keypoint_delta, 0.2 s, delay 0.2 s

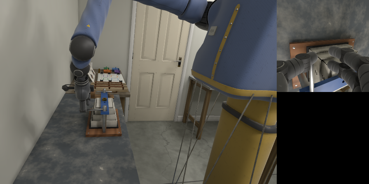R -241 387 834, -8 87 49, -16 -50 85, 19, tips 0 -22 176, 15 20 178, -15 20 178. Camera 551, 3 33 94, 100 -9 0

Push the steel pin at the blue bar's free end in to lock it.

R524497502501503497500498505t500501500i500499500m500499500
